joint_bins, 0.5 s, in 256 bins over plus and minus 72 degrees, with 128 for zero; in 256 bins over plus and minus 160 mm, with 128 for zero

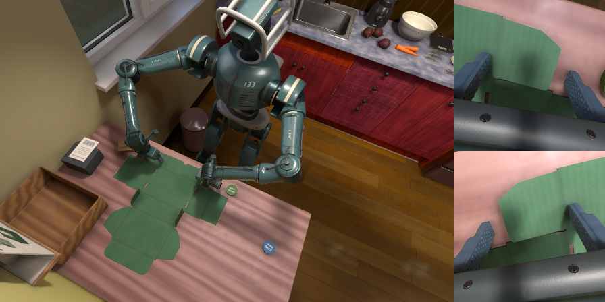R joints 83 43 -106 89 96 -77 36, 446 -227 17, -22 3 -97, -14 99 6, 90. L joints 88 25 -113 95 101 -65 72, 405 74 17, -20 -10 -97, -14 99 -7, 90. Torso joints 445. Base. Camera 798 298 1047, -49 -20 -85, -52 85 9

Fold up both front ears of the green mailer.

127 125 129 129 128 129 131 209 127 122 128 124 128 126 131 209 128 128 128 128
